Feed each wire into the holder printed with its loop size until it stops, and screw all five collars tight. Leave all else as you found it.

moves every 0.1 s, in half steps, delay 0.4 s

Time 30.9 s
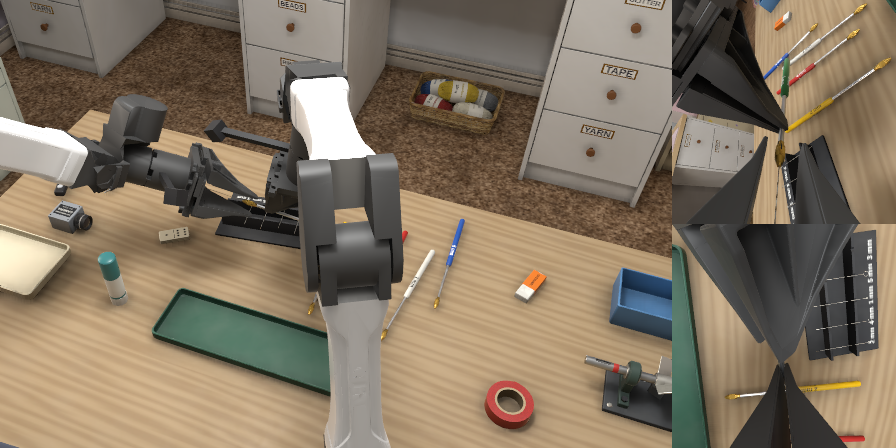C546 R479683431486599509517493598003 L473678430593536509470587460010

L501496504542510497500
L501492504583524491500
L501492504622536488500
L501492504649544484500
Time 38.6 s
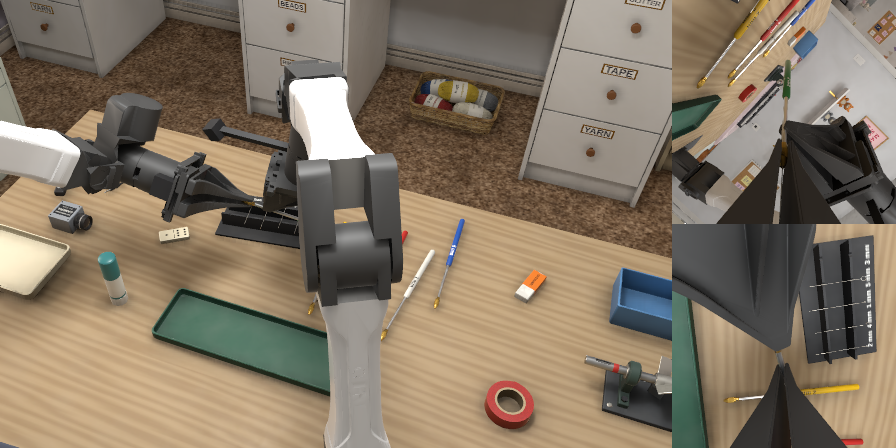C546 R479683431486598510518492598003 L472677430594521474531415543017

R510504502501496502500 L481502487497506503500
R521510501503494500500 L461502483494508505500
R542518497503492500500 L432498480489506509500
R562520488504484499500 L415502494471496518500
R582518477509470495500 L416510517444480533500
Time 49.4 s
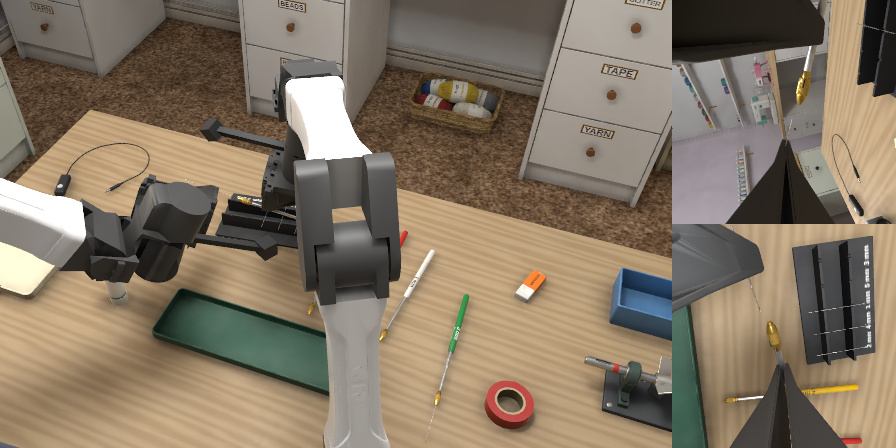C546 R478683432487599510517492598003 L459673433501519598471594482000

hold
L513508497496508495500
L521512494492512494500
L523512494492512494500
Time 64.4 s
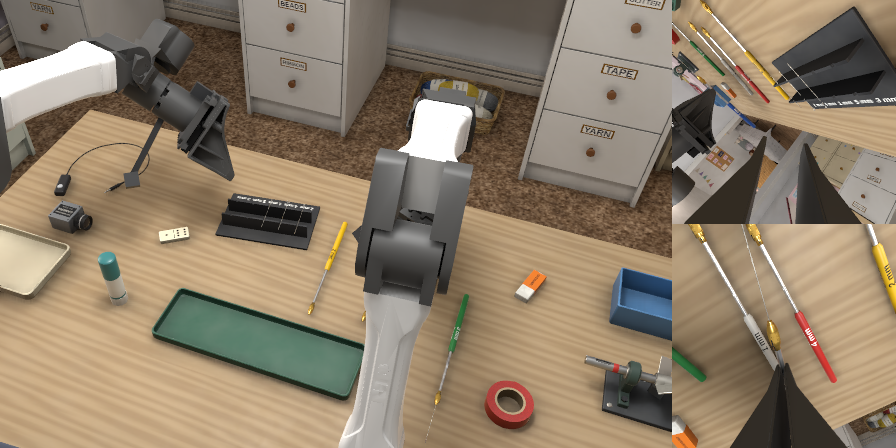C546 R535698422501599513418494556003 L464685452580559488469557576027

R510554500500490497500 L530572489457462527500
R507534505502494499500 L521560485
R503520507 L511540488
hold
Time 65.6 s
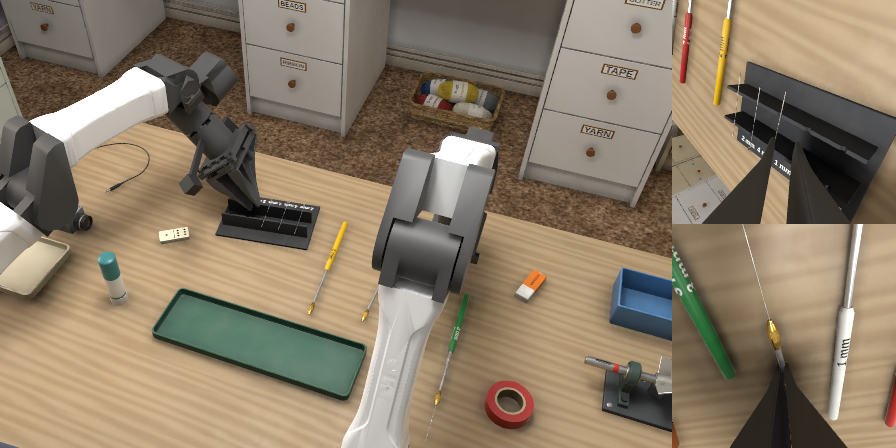C546 R545712420504599512407499537003 L472700452565575488427567514015

hold
hold
hold
R496492488494498502500
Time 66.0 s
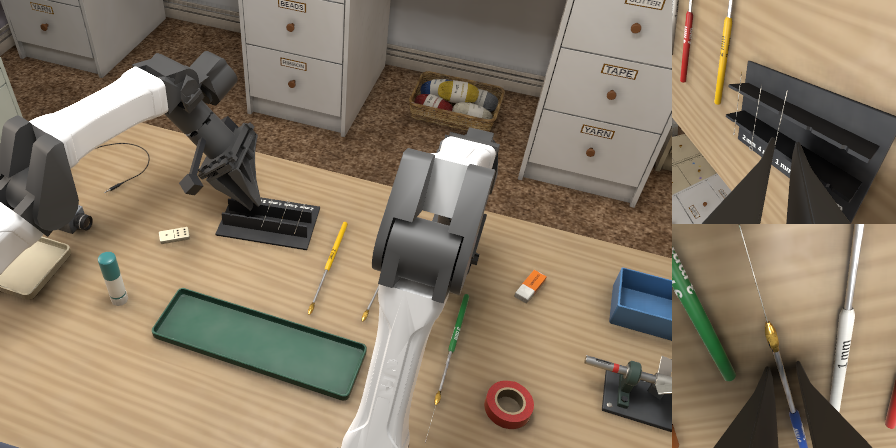C546 R545713419504599512407499537020 L472700452566575489427567514015

R490476478490502503500
R474448477496510501500
R457426478505520496500
R426426460511528494500
R404448436509530495500
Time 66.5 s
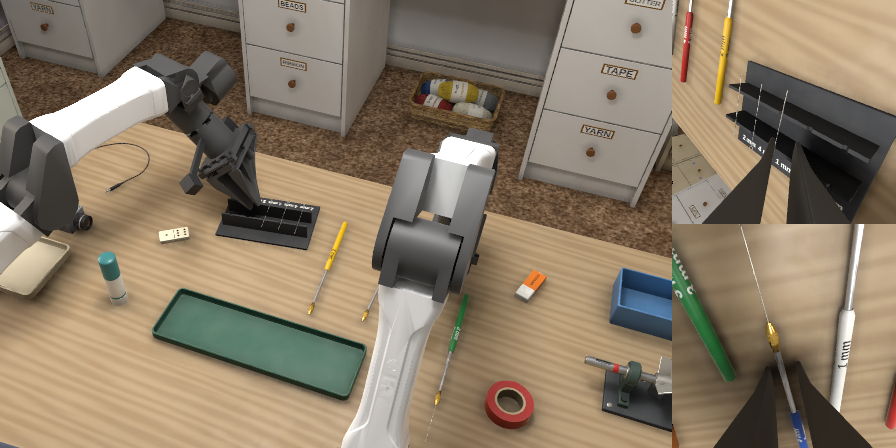C546 R545712419504599512407499537020 L472700452566575489427567514015

R400484419503526497500
R414512423
R443524449500514497500
R471524474
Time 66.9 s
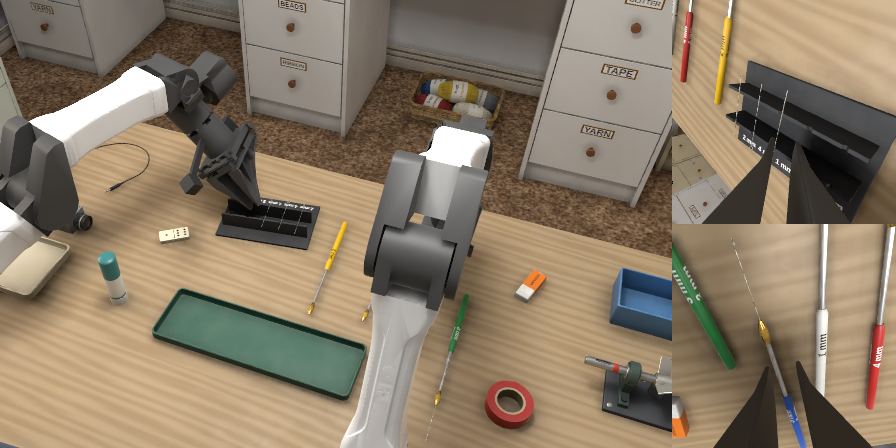C546 R538703416506599514409499542020 L472700452566575489427567514015

R493516498
R502508509505506496500
hold
R503500507
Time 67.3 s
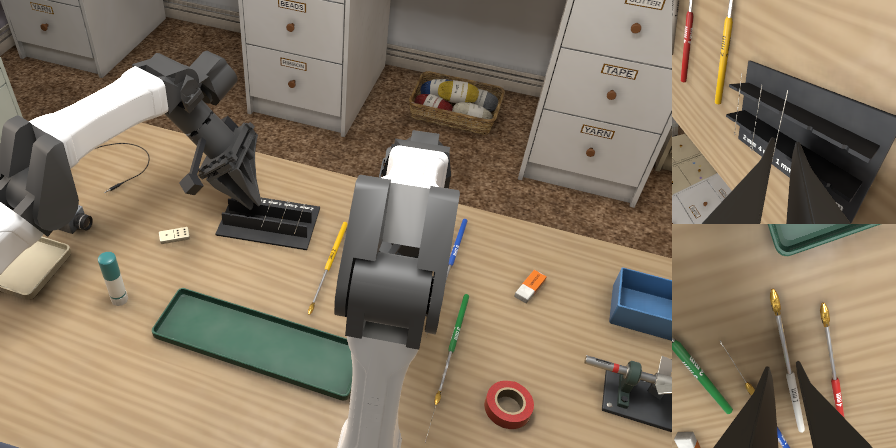C546 R524704402506599511412500548020 L472700452566575489427567514015

hold
hold
R509512514506502498500 L515496506505496496500
R514524520509502495500 L528498506508496494500
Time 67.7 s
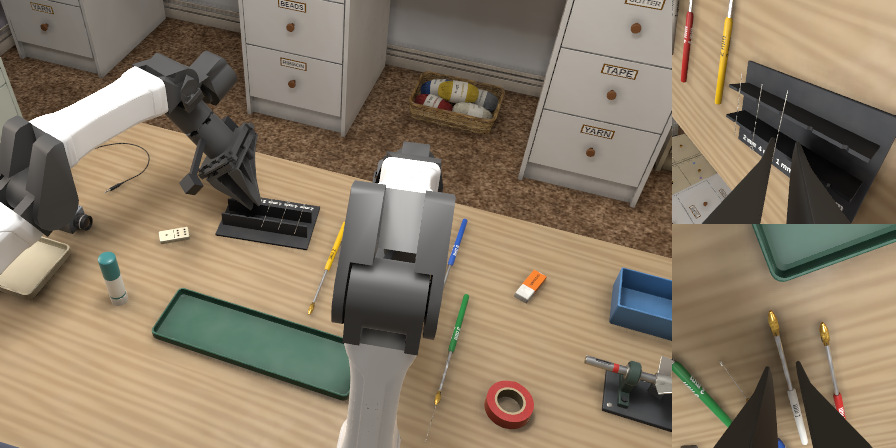C546 R524705402507599512413500549020 L472700452566575489427567514015

R512536518507502497500 L537504501
R510542515 L539510497
R509538511503500497500 L532514495505498496500
R508530509502500499500 L522512495
R506520508 L515508496
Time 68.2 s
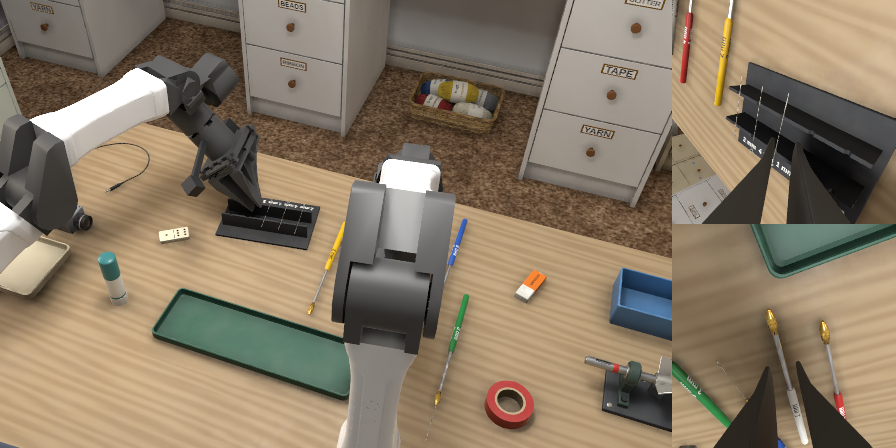C546 R525707403508599513413500550020 L474700451566574489427567514015

R505514506 L507506497503498500500
R504510505
hold
hold
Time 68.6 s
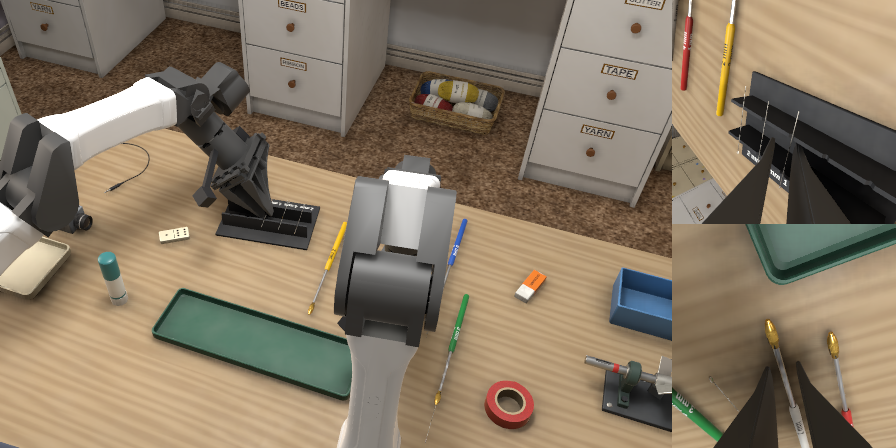C546 R525712404508599513414500550020 L478704449566574489427567514015

hold
R504506505502500499480 L502494506502498499484
hold
hold
L504494505502498499500
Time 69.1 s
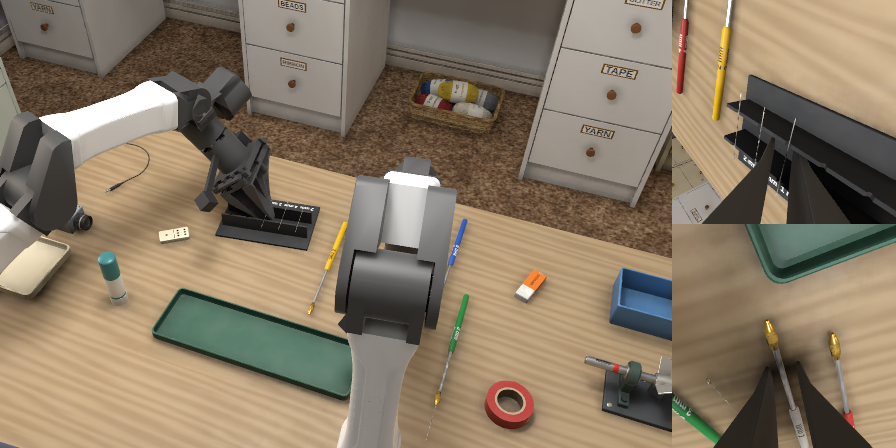C546 R525713404508599513414500550020 L478704448566574489427567514015

hold
hold
R504500502502500499500 L506486513507496497500
R503490503504502499500 L510474522512492493500
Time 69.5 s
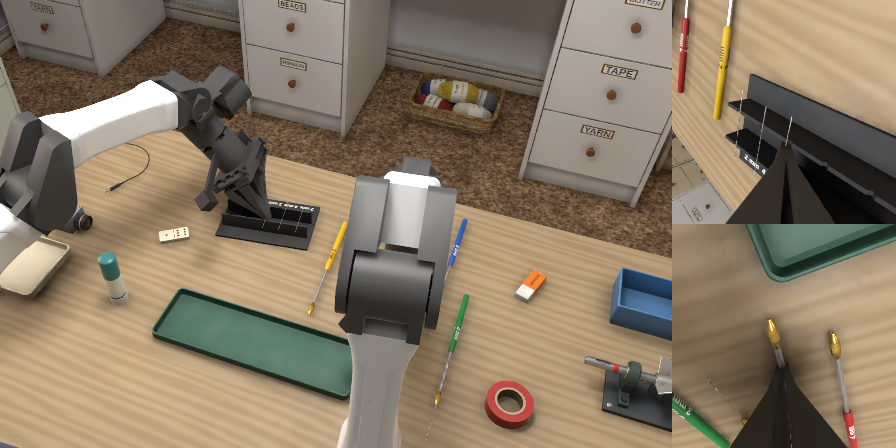C546 R525713404508599514414500550003 L478704449567574490428567514000

R497472503506508501500 L514452533520482489500
R488454504504516502500 L516432539526472487500
R476440509499526506500 L509422536530462486500
R465432511495534509500 L501422536533452483500
R450430512489542514500 L483430537536434484500
R439426514485550517500 L469434541540416483500
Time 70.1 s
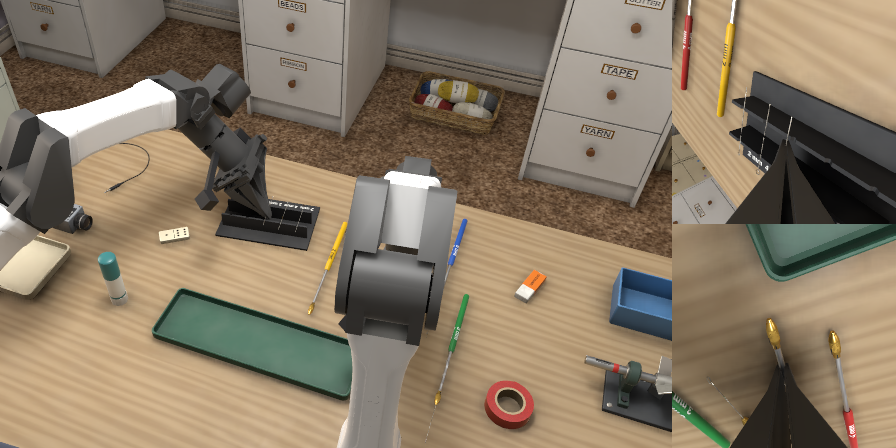C546 R525711404509598515414499551003 L478701450568573493428568514000

R421428520485562523500 L449438536549392484500
R407428529485576525500 L436438529553372483500
R390436546487592531500 L427428521561358476500
R380446562491606536500 L420412516567352469500
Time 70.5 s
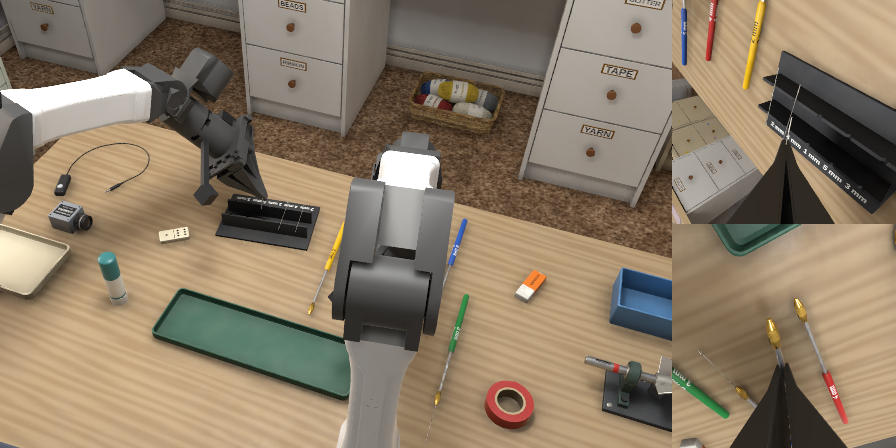C546 R521701409508598517421496561003 L475693449569571514428569507000

R373460572489616540500 L411388508573352456500
R373470578489622540500 L408368495577360445500
R379482573485616538500 L419376473570384443500
R390488561484602534500 L438398455559410449500
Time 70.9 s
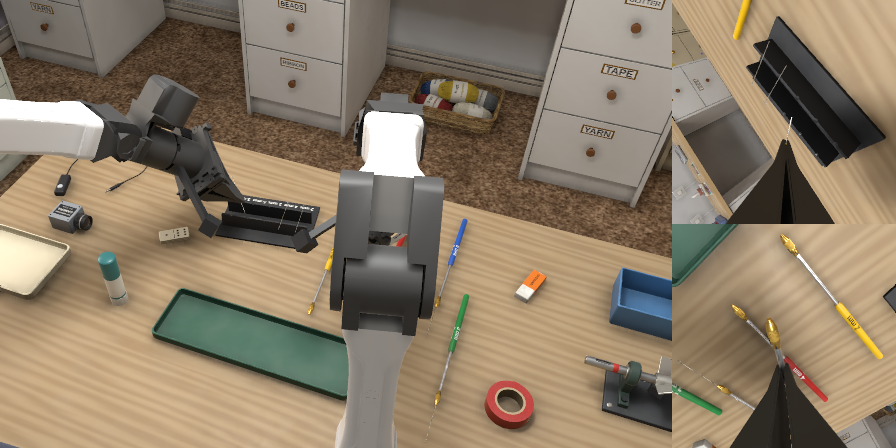C546 R509690417501599514443490581003 L466689444551564558430570486000

R408492542485576525500 L467432462542438460500
R428492525 L492460478
R452492511 L505478496517476483500
R471494503 L508488504
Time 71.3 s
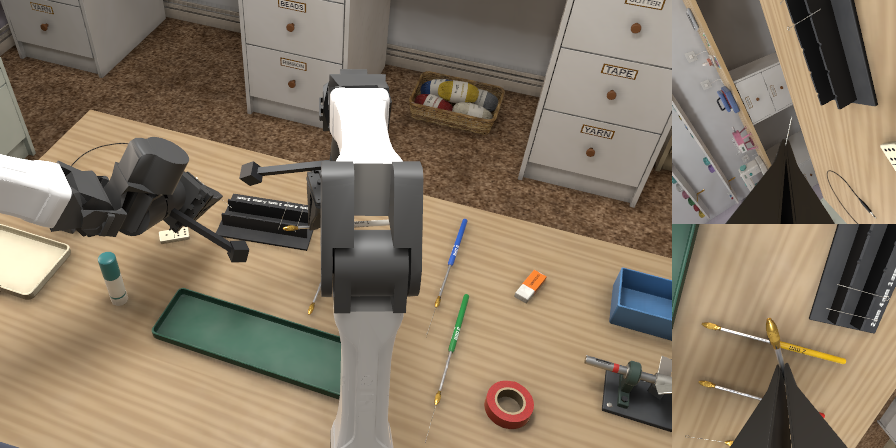C546 R491686428491599513489486599003 L458677437518534592454586477000

R486496499 L507488505
hold
hold
R499502498497504500500
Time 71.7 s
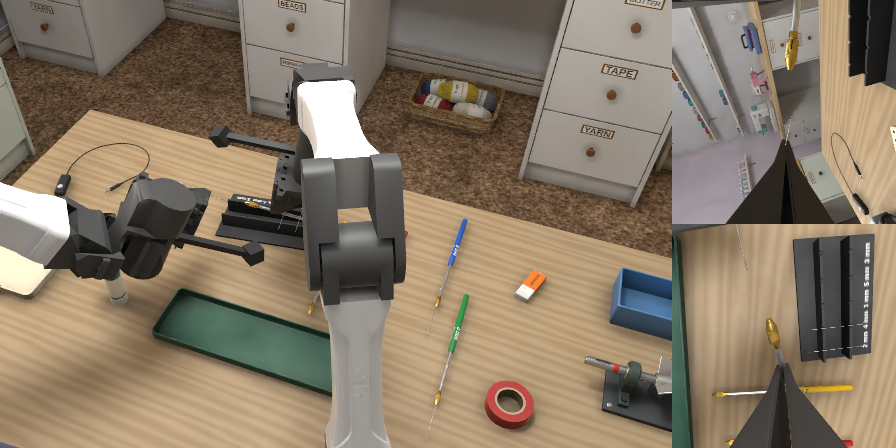C546 R480684432485598511514491599003 L457673433503521598467593481000

hold
hold
L515500503501500494500
L527506504499502496500
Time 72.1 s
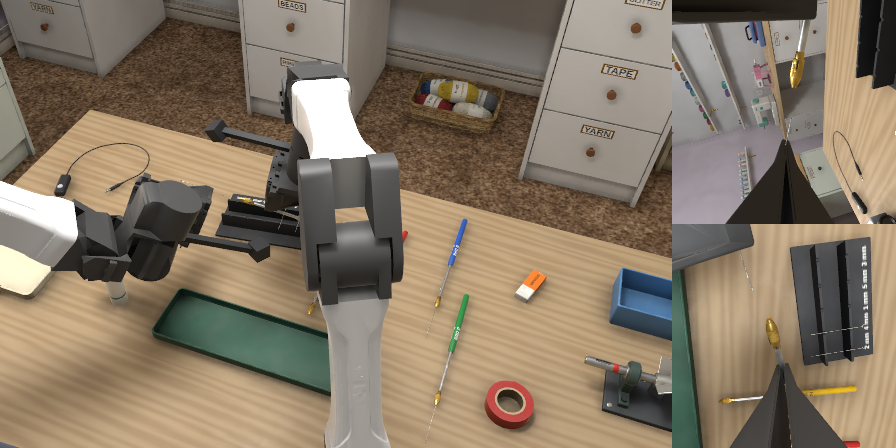C546 R479684432485598511516492598003 L457672433502519598469593482000

L534508503
L531508503499504496500
L524506501
hold
hold
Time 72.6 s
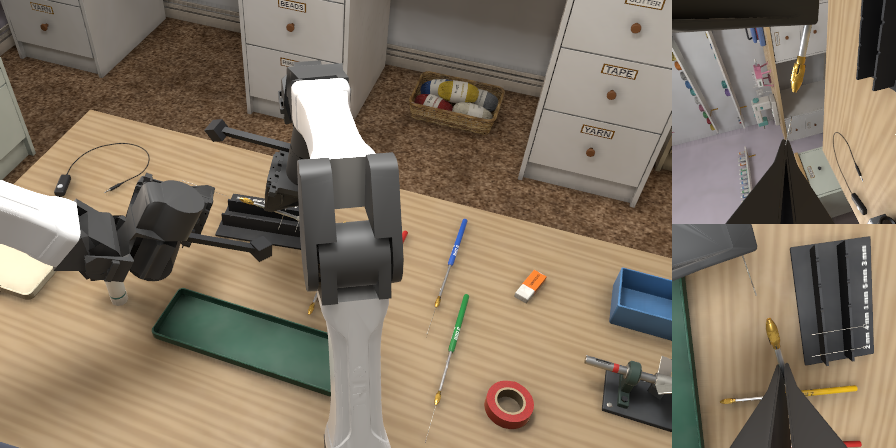C546 R479684432485598511517492598003 L459673433502519598469593482000

L507496499499502496500
L507498499
hold
L504498499
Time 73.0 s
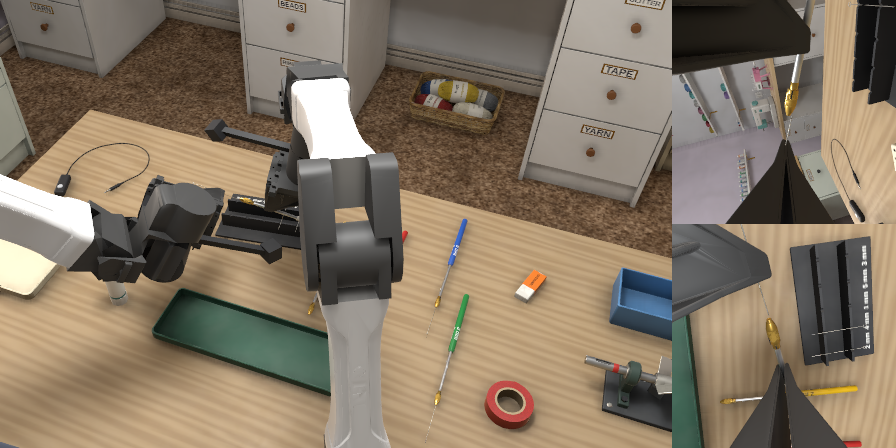C546 R479684432485598511517492598003 L461674434503520598469593482000

L500496500502498499500
L494492502504494499500
L494492502504492499500
hold
L501496502502498496500
L506500498499502496500
L507502497497504497500
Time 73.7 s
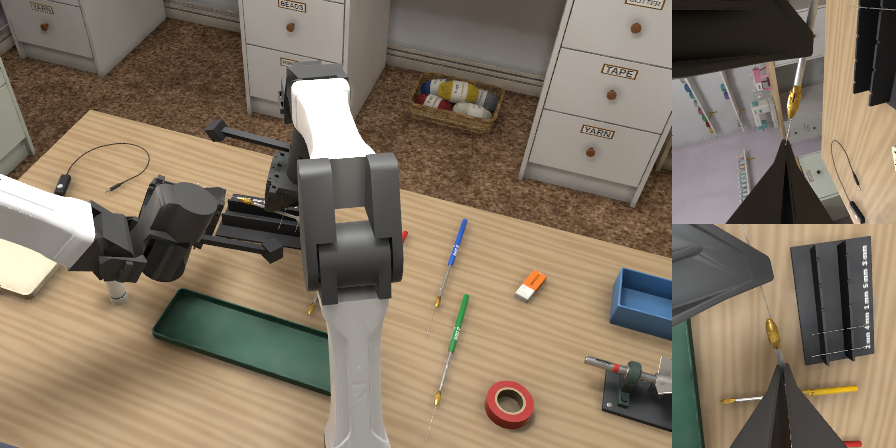C546 R479684432485598511517492598003 L461674434502520598469593482000

hold
hold
hold
hold
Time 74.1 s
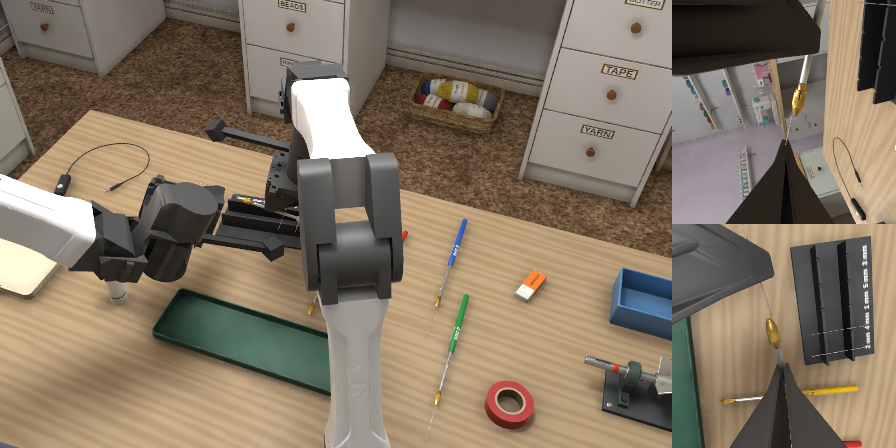C546 R479684432485598511517492598003 L461673434501519598470594483000

L499502498501500502500
L494500499502498506500
L497502497502500506500
L503502497501502504500
L505502496
L506502498500502500500
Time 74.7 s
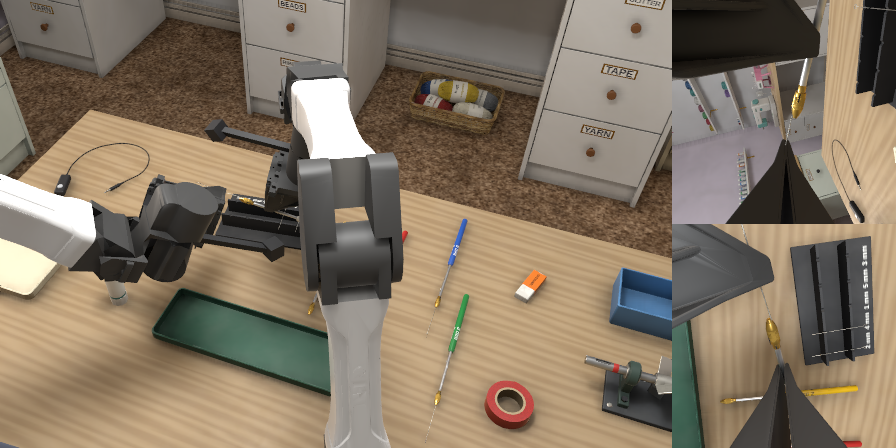C546 R479684432485598511517492598003 L462674434502519598470594482000

hold
hold
L506502501496504495500
L508504501495506494500
L512504498
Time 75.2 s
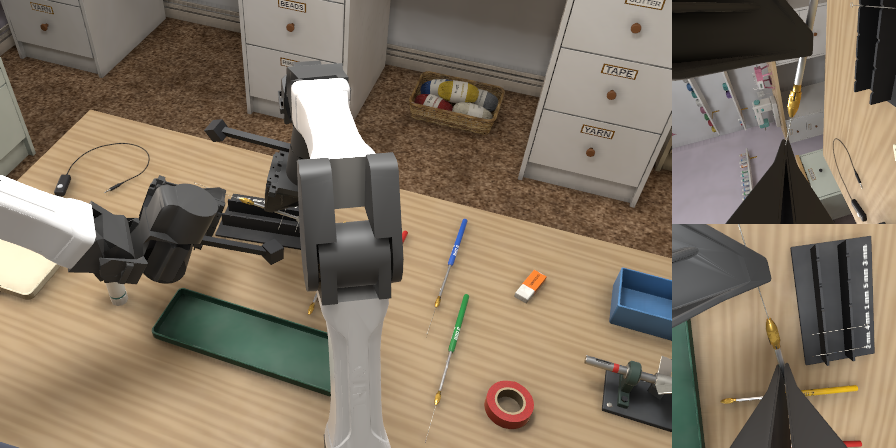C546 R479684432485598510517492598003 L462674433502519598468593483000

L512506496495508497500
hold
hold
hold
hold
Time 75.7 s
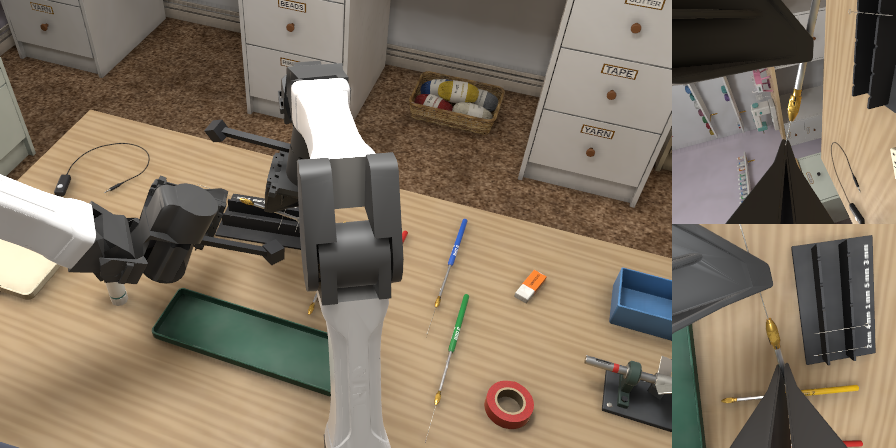C546 R479684432485598510517492598003 L462674433504520598469593482000

hold
L506504498
L507504499497504500500
L510506500
L513508500
L517508499
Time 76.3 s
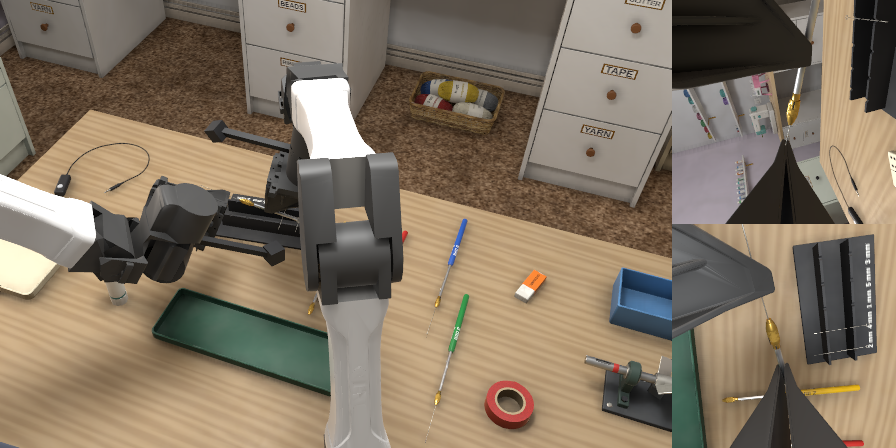C546 R479684431485598510517493598003 L463674433505521598469593482000

L517508499
L514506499
L512506498
hold
L509506498
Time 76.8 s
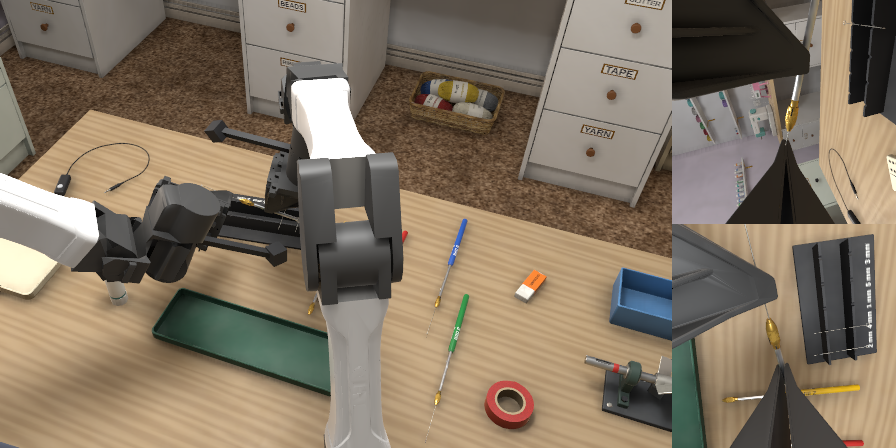C546 R479684432485598510518493598003 L465675433506521597470593482000

hold
hold
L512506496497506503500
L515506496497508503500
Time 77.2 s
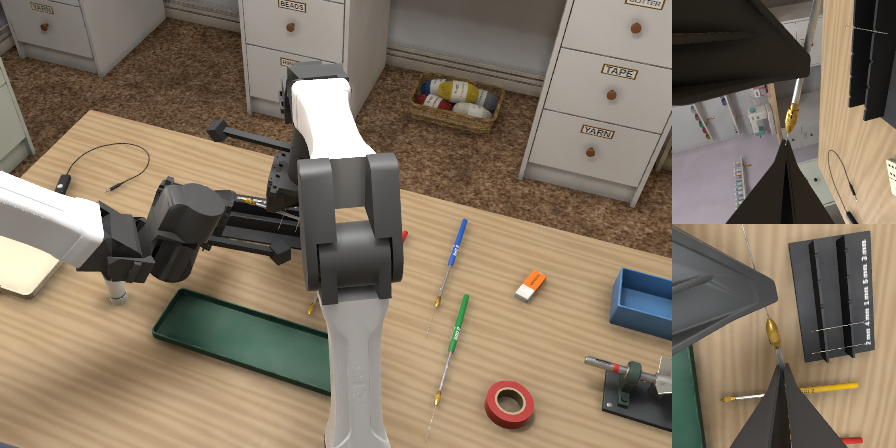C546 R480684432486599511518492598003 L465675434506521598470594481000

L519508495
L521508494
hold
L518506493497508503500
L515506493
hold
L512506493497508503526
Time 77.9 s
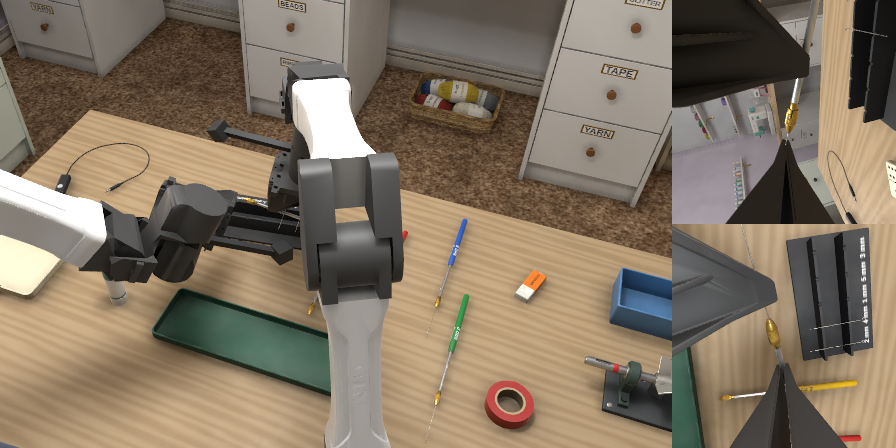C546 R480684432488599511518492598003 L466676434506521598470594481000

hold
hold
hold
L510502497497508500500
R496500498 L530498489492528491500
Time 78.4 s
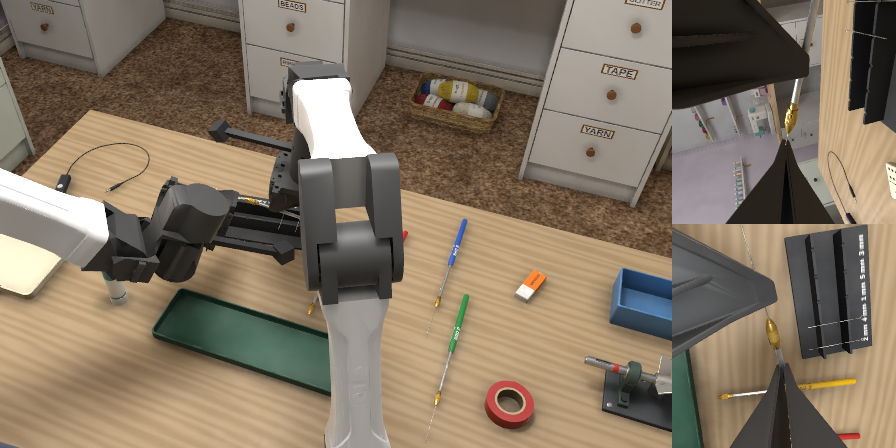C546 R480684432487599511518492598003 L467676433507522597470593481020

L547492482486552480500
L546492478478572476500
L538492477471586474500
L530496473468596477500
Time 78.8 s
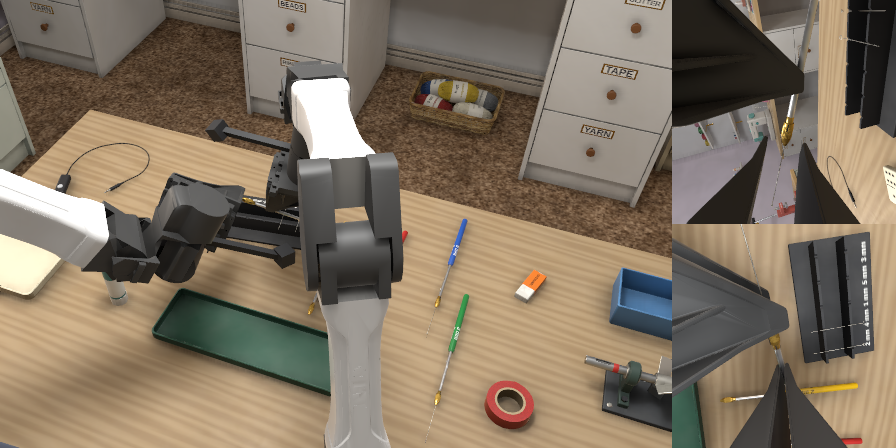C546 R480684432486598511518492598003 L468676433509523597469593481026

L528500464465602479500
L530502455462606479500
L531500446458606477500
L529498443453604477500
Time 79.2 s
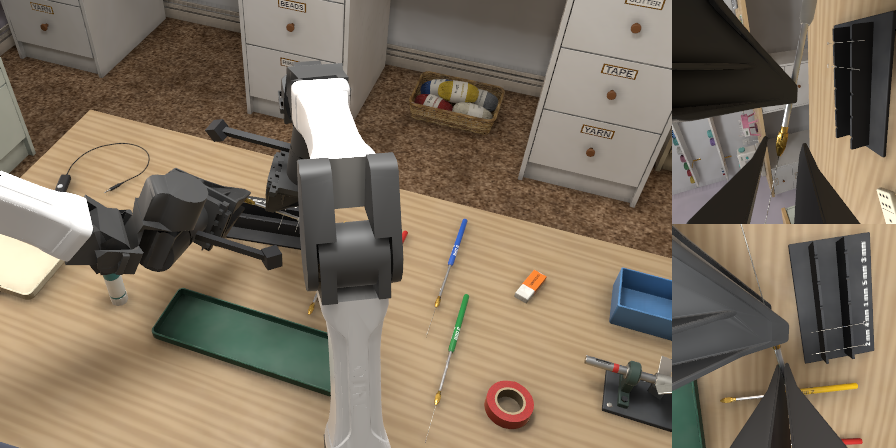C546 R480684432486598511518492598003 L469677434534530589472594480026

L525502449447598476500
L520510458447586479500
L513514469446572482500
L508514475456554487500
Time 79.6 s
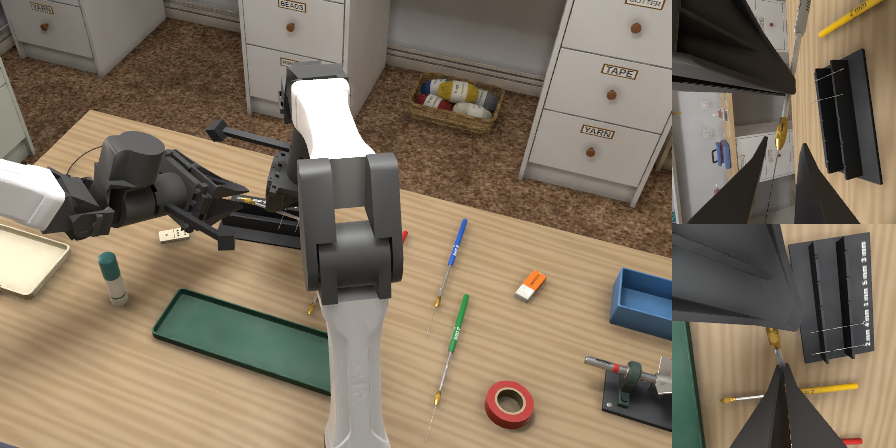C546 R479684432486598511518492598003 L470677435569537563473593476026

L505510481464538491500
hold
L499504483
hold
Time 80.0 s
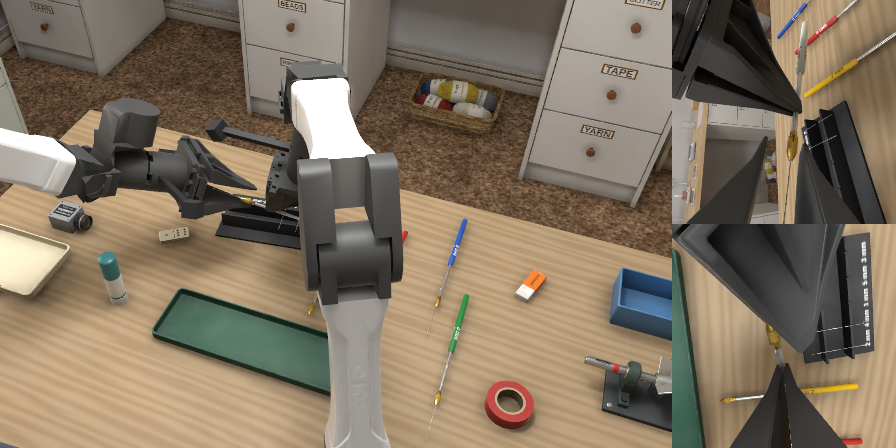C546 R479684432486598511518492598003 L473678434589538526472590467026

hold
hold
hold
L495498494498502504500
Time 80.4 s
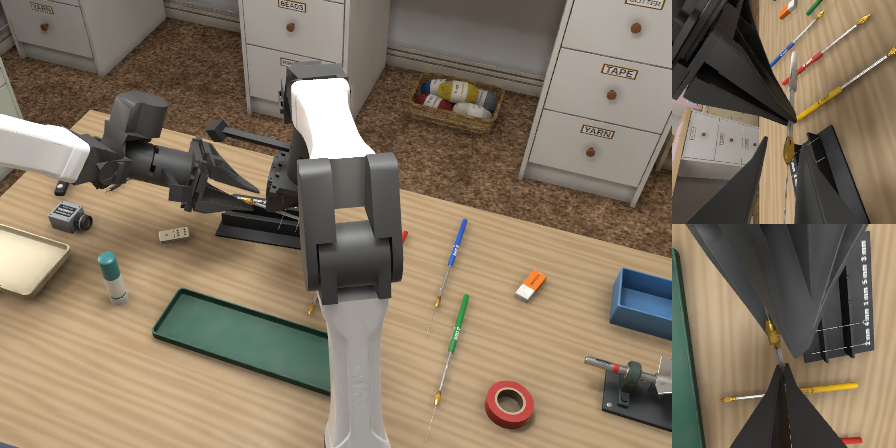C546 R480684432486599510518492598003 L474678433592537512470587461026

L488496492502502506474
L488494492
hold
hold
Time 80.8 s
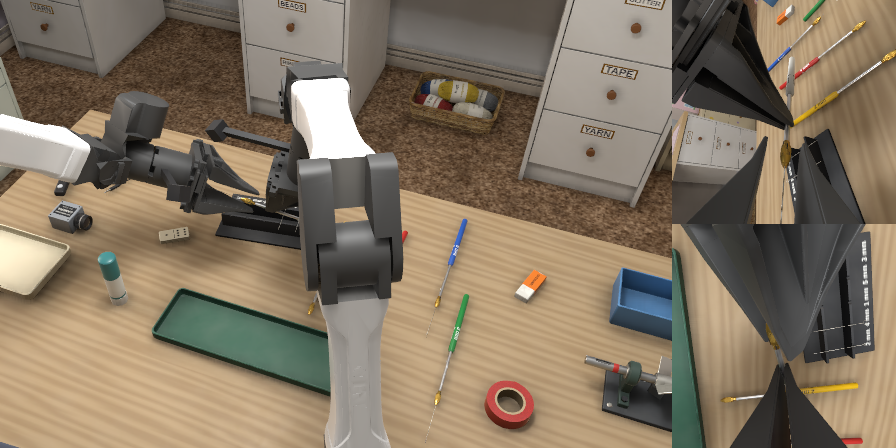C546 R480684432486598510518492598003 L473678432592537511470587461026

L496500495507504502500
L499494498540514496500
L501490502582528490500
L501490502621540487500
